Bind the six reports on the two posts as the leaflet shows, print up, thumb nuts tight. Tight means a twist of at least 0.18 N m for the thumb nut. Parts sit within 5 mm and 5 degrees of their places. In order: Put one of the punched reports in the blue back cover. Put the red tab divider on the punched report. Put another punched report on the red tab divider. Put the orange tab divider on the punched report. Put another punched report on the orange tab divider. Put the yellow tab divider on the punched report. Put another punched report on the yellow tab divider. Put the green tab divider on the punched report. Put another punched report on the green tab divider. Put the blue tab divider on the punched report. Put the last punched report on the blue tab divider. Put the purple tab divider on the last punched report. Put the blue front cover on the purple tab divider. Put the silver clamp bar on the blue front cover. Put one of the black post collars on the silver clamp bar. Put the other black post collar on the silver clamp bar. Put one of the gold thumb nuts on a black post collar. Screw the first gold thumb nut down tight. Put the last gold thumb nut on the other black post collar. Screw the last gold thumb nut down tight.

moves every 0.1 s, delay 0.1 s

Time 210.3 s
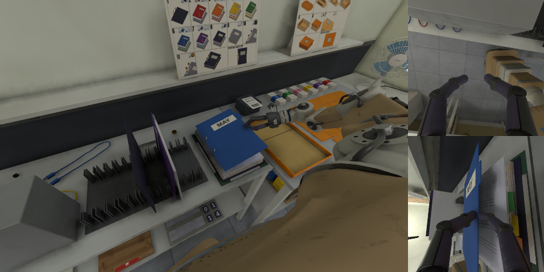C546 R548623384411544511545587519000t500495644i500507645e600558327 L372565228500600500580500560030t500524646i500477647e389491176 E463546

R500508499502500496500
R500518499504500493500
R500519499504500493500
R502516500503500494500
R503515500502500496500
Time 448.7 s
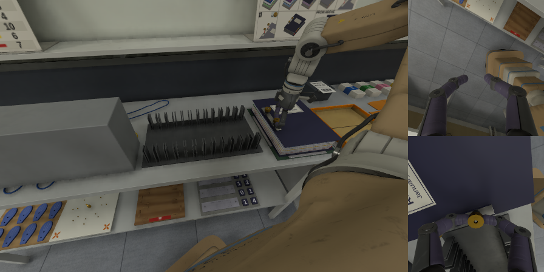C546 R571603367500600500456500410020t500481629i500518630e596508323 L374565226500600500580500560030t500524646i500477647e389493174 E463546

R500498500500556500500
R500498500499556500500
R500498500500556500500
R500498500500557500500
R501498500500557501500
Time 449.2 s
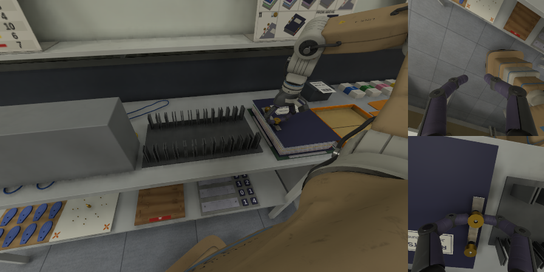C546 R571603367500600500400500495020t500481629i500517630e598513324 L374565226500600500580500560030t500524646i500477647e389493174 E463546

R501498499500557501500e499500501
R501498499500558500500
R501498499500557500500e497497501
R501499499500557501500
R501498499500557501500e498499501
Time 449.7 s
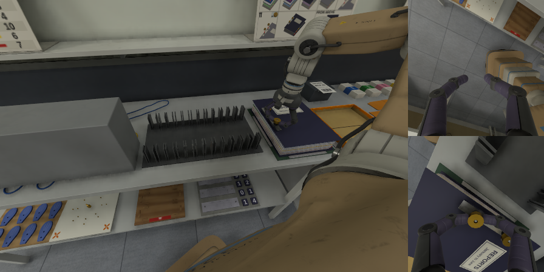C546 R571603367500600501448499585020t500481629i500517630e599514324 L374565226500600500580500560030t500524646i500477647e389493174 E463546

R501498499500557500500
R500499499500552500500
R500499499500533501500
R501498499500512500500
R501498499500502500500
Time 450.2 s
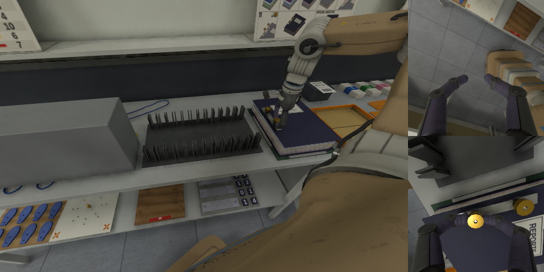C546 R571603367500600500518500598020t500481629i500517630e600515324 L374565226500600500580500560030t500524646i500477647e389493174 E463546

hold
Rt500506497i500489494
R500498499500499500500t500502499i500496498
R500498499500494500500t500499500i500501500
R500499498500475500500t500497500i500503500e495492500
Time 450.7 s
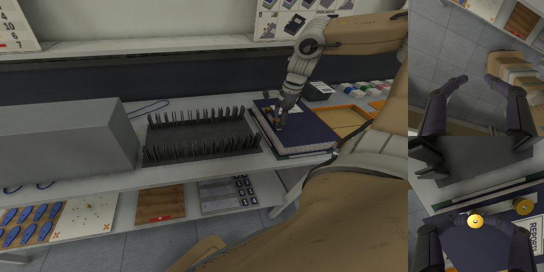C546 R571603367500600500514500599022t500480630i500518631e599515324 L374565226500600500580500560030t500524646i500477647e389493174 E463546

R500499498500454500500t500495500i500505500
R500498498500445500500t500495500i500506500
R500498499501443500500t500498500i500505500
R501498499501442500500i500502500
R501498499500443500500
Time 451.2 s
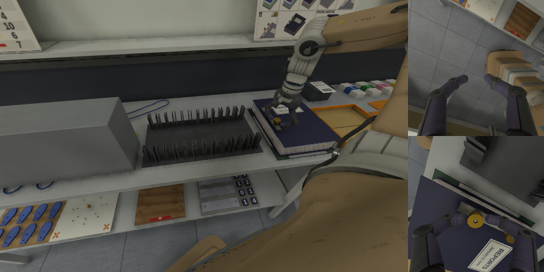C546 R571603367500600500427499568033t500475630i500524631e597510324 L374565226500600500580500560030t500524646i500477647e389493174 E463546

R500498499500442500500
R500499499500443500500
R500499498501443499500
R500498498501443500500
R500498499500443500500e489488500
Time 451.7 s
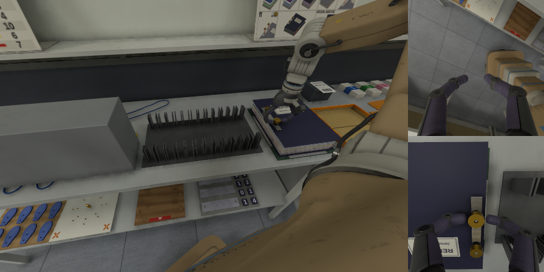C546 R571603367500600500406500467033t500475630i500524631e593505323 L374565226500600500580500560030t500524646i500477647e389493174 E463546

R500498499500443500500
R500498499501443500500
R500498499501442500500
R501499498501444500500
R501499499501443499500
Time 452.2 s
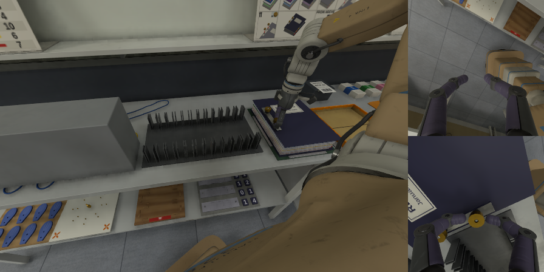C546 R571603367500600500474500403033t500475630i500524631e589500323 L374565226500600500580500560030t500524646i500477647e389493174 E463546

R500498499500442499500
R500498499500443500500
R500498499500443500500e493496501
R501498499501443500500e499500501
R501499499501442500500e499500501
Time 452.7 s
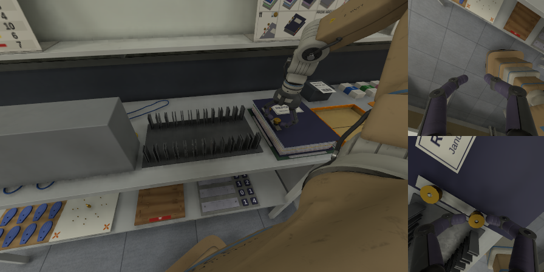C546 R572603367500600500580500439033t500475630i500524631e584496323 L374565226500600500580500560030t500524646i500477647e389493174 E463546

R500499499500443500500e500501501
R500498498500442500500e499501501
R500498499500442500500e498500501
R500498499501442500500
R501499499501448500500
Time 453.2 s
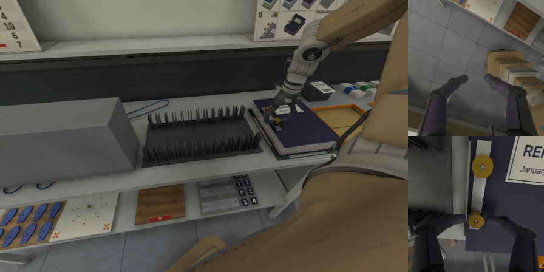C546 R571603367500600500595500532033t500475630i500524631e583496323 L374565226500600500580500560030t500524646i500477647e389493174 E463546

R500499499500467500500
R500499499500488500500
hold
R501498498500500500500
Rt500506501i500495500
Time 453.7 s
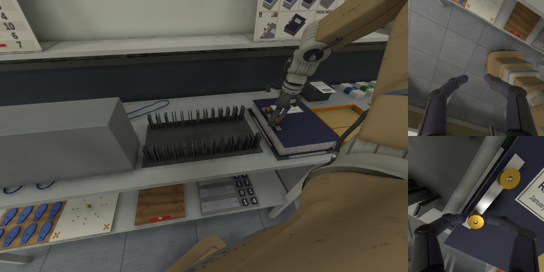C546 R571603367500600500575500567033t500475630i500524631e581495323 L374565226500600500580500560030t500524646i500477647e389493174 E463546

R500498499500501500500
R500499499500506500500t500505500i500495500
R500499499500526500500t500498500i500495500
R500499499500546500500i500498500
R501499499500554500500t500501498i500495497
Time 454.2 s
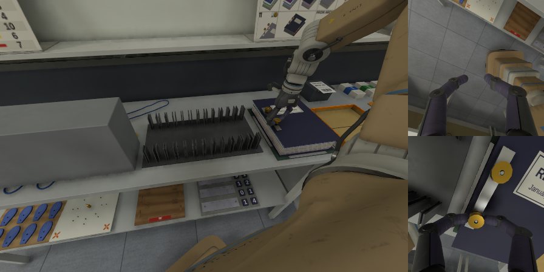C546 R572603367500600500590500545024t500479631i500519631e582495323 L374565226500600500580500560030t500524646i500477647e389493174 E463546

R500498499500557500500t500506496i500490494
R500498498500557500500t500509495i500486492
R500498498500557500500t500507496
R499498498500558500500t500508497i500486494
R499498499500556500500
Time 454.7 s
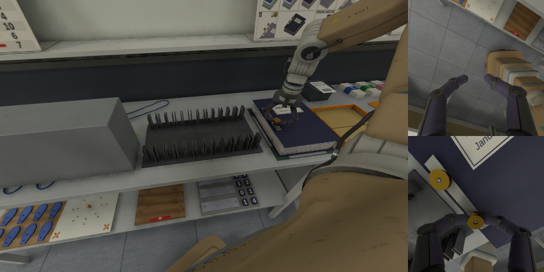C546 R572604367500600500575500434021t500480629i500517630e589501323 L374565226500600500580500560030t500524646i500477647e389493174 E463546

R499497499500557500500
R499498499500557500500i500486493
R499498499501557500500
R499498500501557500500
R499498500500558500500
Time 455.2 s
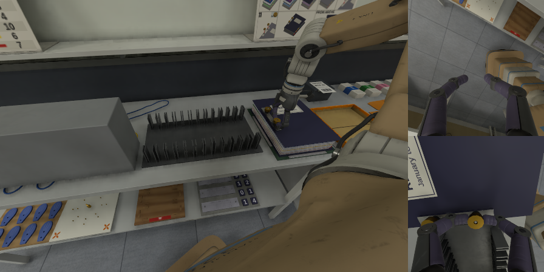C546 R572604367500600500479500402021t500480629i500518630e595507323 L374565226500600500580500560030t500524646i500477647e389493174 E463546

R499498500500558501500
R499498500500556501500
R500498500500557500500
R500498501500558500500
R500498501500557500500
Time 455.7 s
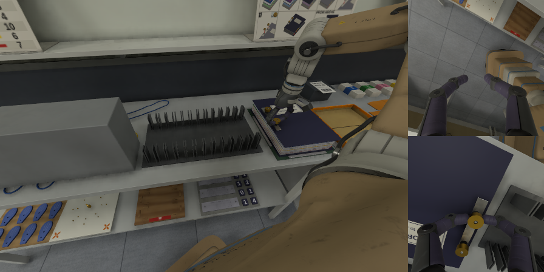C546 R571603367500600500404500473021t500480629i500518630e598512324 L374565226500600500580500560030t500524646i500477647e389493174 E463546

R500498501500557500500
R501498500500557501500e499501501
R501498500500558501500
R501498500500557500500e498499501
R501498500500558500500e498498501
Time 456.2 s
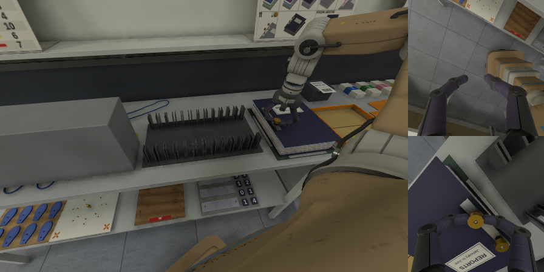C546 R571603367500600500423500564021t500480629i500517630e599514324 L374565226500600500580500560030t500524646i500477647e389493174 E463546

R501498500500557500500e499499501
R501498499500556501500e498498501
R501498499500553501500
R501498499500533500500
hold
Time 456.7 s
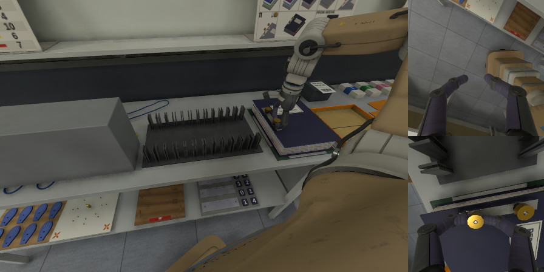C546 R571604367500600500516500599021t500480630i500517630e599515324 L374565226500600500580500560030t500524646i500477647e389493174 E463546

hold
hold
Rt500504498i500493497
R501498499500495500500t500499500i500499500
R501498499500475500500t500498500i500502500
R501499498501454500500t500496500i500504500
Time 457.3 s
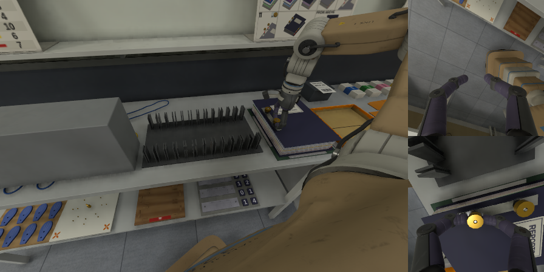C546 R572604367500600500502500600023t500479630i500518631e599514324 L374565226500600500580500560030t500524646i500477647e389493174 E463546

R500499498501444500500t500496501i500505500
R500498499500442500500t500498500
R500498499500442500500i500503500
R500498499500442500500
R500498499500443500500
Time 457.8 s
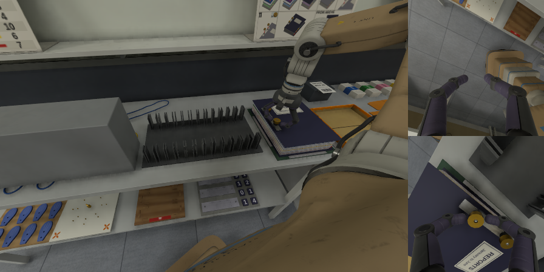C546 R571604367500600500413500549032t500475630i500524631e596509324 L374565226500600500580500560030t500524646i500477647e389493174 E463546

R500498499501443500500e489487500
R500499498501443500500
R500498498501442499500
R500498499500443499500
R501499499500443500500
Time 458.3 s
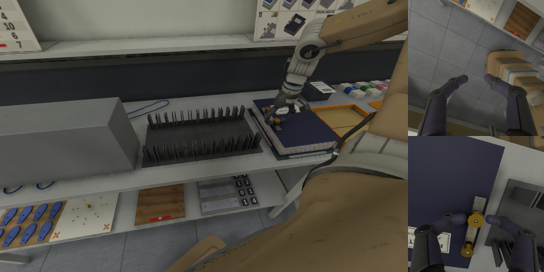C546 R571603367500600500415500447032t500476630i500524631e591503324 L374565226500600500580500560030t500524646i500477647e389493174 E463546

R501498499500443500500
R500498498501442500500
R500499498501442500500
R500498499500444500500
R500498499500442500500
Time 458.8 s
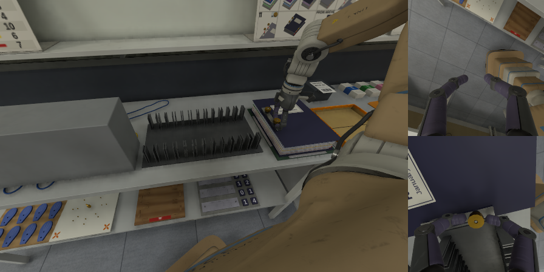C546 R571604367500600500496500400032t500476630i500524631e587499323 L374565226500600500580500560030t500524646i500477647e389493174 E463546

R500498499501442500500
R501499499501443500500e494497501
R501498499501444500500e500501501
R501499499500442500500e501502501
R500499499500442500500e498500501
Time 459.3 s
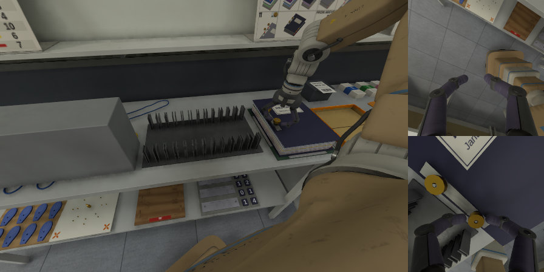C546 R572603367500600500591500458032t500476630i500524631e584497323 L374565226500600500580500560030t500524646i500477647e389493174 E463546

R500498499501442500500e499501501
R500498499501443500500
R500499499500443499500e492497502
R500499499500446499500
R500498499500466500500
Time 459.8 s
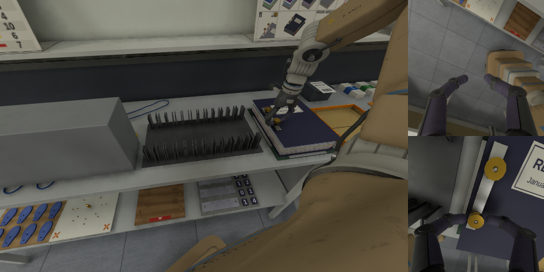C546 R571603367500600500581500559032t500476630i500524631e581495324 L374565226500600500580500560030t500524646i500477647e389493174 E463546

hold
hold
hold
Rt500506500i500495500
R500499499500505500500
R500499499500525500500i500495500
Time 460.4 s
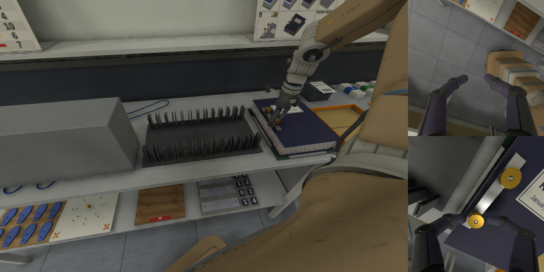C546 R571603367500600500575500566027t500479630i500522631e581495324 L374565226500600500580500560030t500524646i500477647e389493174 E463546

R501498499501546500500t500498500i500495500
R501498499500556500500t500499499i500496498
R500499499500557501500t500505497i500490495
R500499499500559500500t500510495i500485491
R500498499500557500500t500510495i500484491
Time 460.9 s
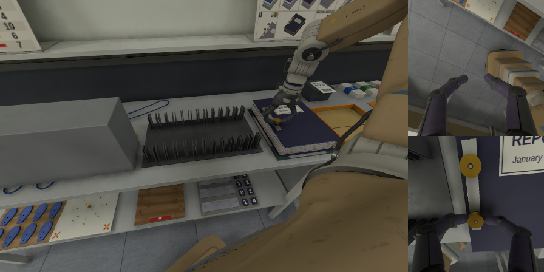C546 R572604367500600500600500493023t500479629i500518630e586498323 L374565226500600500580500560030t500524646i500477647e389493174 E463546

R500498499500557500500t500511495i500483491
R500498499500557500500i500483491
R499498499500557500500t500511495
R500498499500557500500
R500498499500557500500
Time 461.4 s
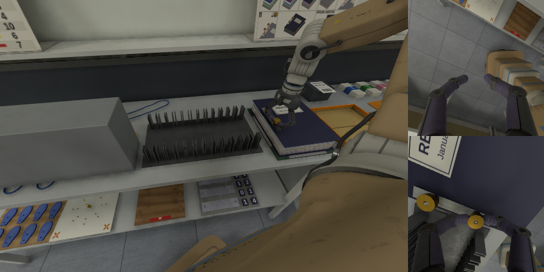C546 R572604367500600500531500405020t500481629i500518630e593505323 L374565226500600500580500560030t500524646i500477647e389493174 E463546

R500498499500557500500
R500498499500557500500
R500498500500558501500
R500498500500558501500
R500498500500557500500
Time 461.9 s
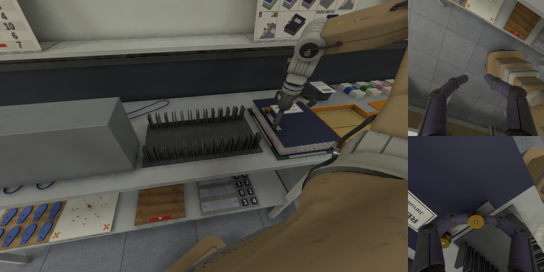C546 R572604367499600501432500427020t500482629i500518630e597510324 L374565226500600500580500560030t500524646i500477647e389493174 E463546

R500498500499558500500
R500498500500557501500
R500498500500556500500
R500498500500556500500e498500502
R500499500500557500500e497497501
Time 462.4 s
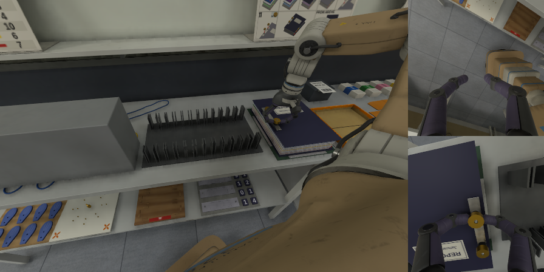C546 R571604367500600500403500525020t500482629i500518630e599514325 L374565226500600500580500560030t500524646i500477647e389493174 E463546

R500498500500558501500
R501498500500557501500e498499501
R501499500500556501500
R501498499500557500500e498498501
R501498499500553500500
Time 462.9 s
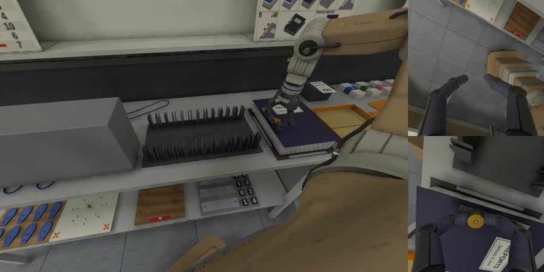C546 R571604367500600500467500594020t500481629i500517630e599515325 L374565226500600500580500560030t500524646i500477647e389493174 E463546

R501499499500533500500
R501498499500512500500
hold
hold
R501498499500498500500t500508496i500486493
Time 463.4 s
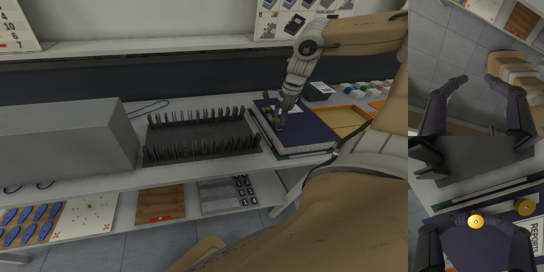C546 R571604367500600500518500598020t500481629i500517630e599515325 L374565226500600500580500560030t500524646i500477647e389493174 E463546

R501498499500493500500t500503499i500495498
R501498499500474500500t500499500i500501500e495492500
R501499499500454500500t500497500i500503500
R500499499500445500500t500495500i500505500
R500498499501443500500t500495500i500506500
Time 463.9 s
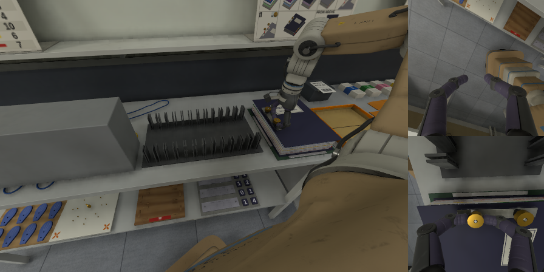C546 R572604367500600500480500598023t500479630i500519631e598513324 L374565226500600500580500560030t500524646i500477647e389493174 E463546

R500498498501442500500i500504500
R500499498500444500500t500499500
R500499499500442500500t500501500
R500498499500442500500
R500498498500443500500e489487500
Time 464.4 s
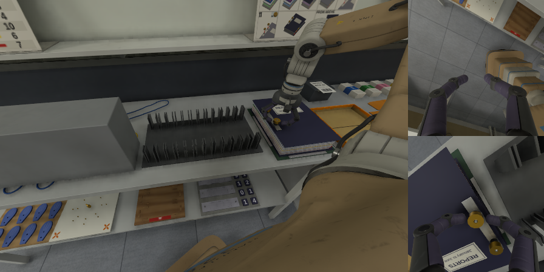C546 R571604367500600500402500519033t500475630i500524631e595507324 L374565226500600500580500560030t500524646i500477647e389493174 E463546

R500498498501443500500
R500498499501442499500
R500499499500443499500
R501499499500443500500
R501498499500442500500
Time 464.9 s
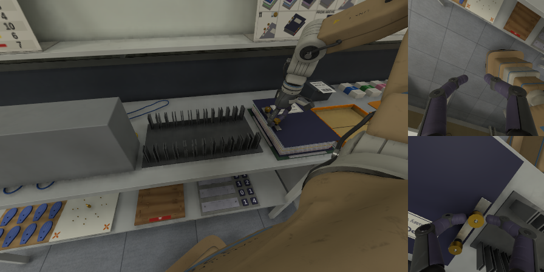C546 R571604367500600500436500423032t500476630i500524631e589501324 L374565226500600500580500560030t500524646i500477647e389493174 E463546

R500498498501442500500
R500498499501443500500
R500498499501443500500e485491501
R500498499500443500500e490494501
R501498499500444500500e496498501
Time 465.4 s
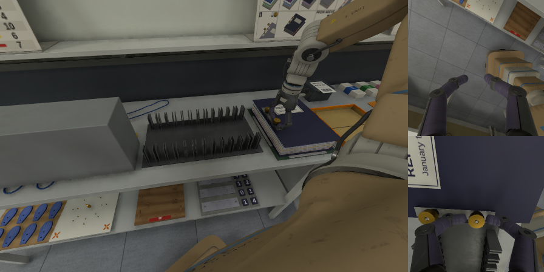C546 R571604367500600500529500404032t500476630i500524631e584497323 L374565226500600500580500560030t500524646i500477647e389493174 E463546

R501499499501444500500e500501501
R501499499501442500500e502502501
R500498499500443500500e499501501
R500498499500444499500e499501501
R500499499501443499500
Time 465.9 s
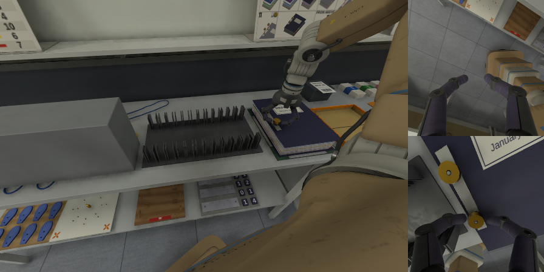C546 R571604367500600500600500490032t500476630i500524631e584497323 L374565226500600500580500560030t500524646i500477647e389493174 E463546

R500499499501443500500e498499501
R501498498500446500500
R500498499500468500500
R500499499500488500500
hold
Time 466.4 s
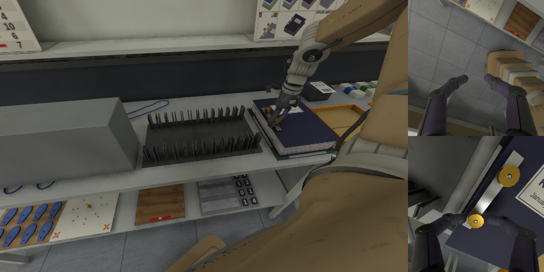C546 R571604367500600501574500567032t500476630i500524631e582496324 L374565226500600500580500560030t500524646i500477647e389493174 E463546

hold
R500498499500501500500t500505500i500495500
R500498499500506500500
R500499499500526500500i500495500
R500499499500548500500t500497500i500495500
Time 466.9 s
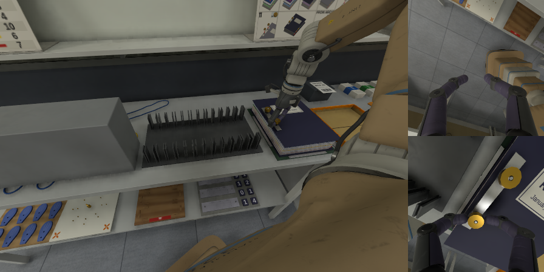C546 R571604367500600500579500561024t500480630i500521631e583496324 L374565226500600500580500560030t500524646i500477647e389493174 E463546

R501499499500558501500t500499499i500497498
R501498499500559501500t500504497i500490495
R500498498500558500500t500510495i500485491
R499498499500558500500t500510495i500484491
R499498499500559500500t500511496i500483492
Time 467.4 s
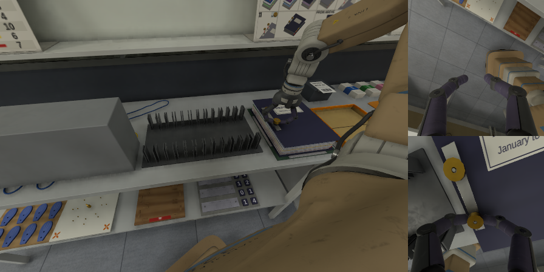C546 R572604367500600500592501460020t500481628i500517629e590501323 L374565226500600500580500560030t500524646i500477647e389493174 E463546

R499498499500560500500i500483492
R500498499500560500500
R500498499500559500500i500482491
R500498499500559500500
R500499500500555500500
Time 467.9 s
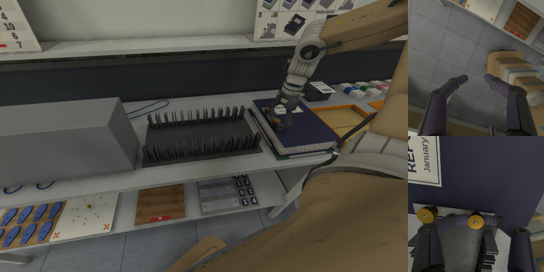C546 R572604367500600501504501400019t500482629i500517630e595507324 L374565226500600500580500560030t500524646i500477647e389493174 E463546

R500499500500534501500
R500498500500511500500
R500498500500502500500
hold
hold
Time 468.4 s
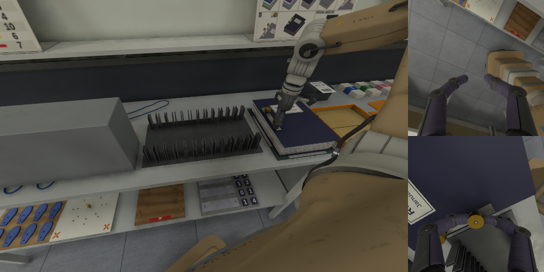C546 R571604367500600500462500407019t500482629i500517630e596509324 L374565226500600500580500560030t500524646i500477647e389493174 E463546

R500499500500524500500
R500499500500548500500
R500498500500557500500
R500499500500560500500
R500499500500559501500
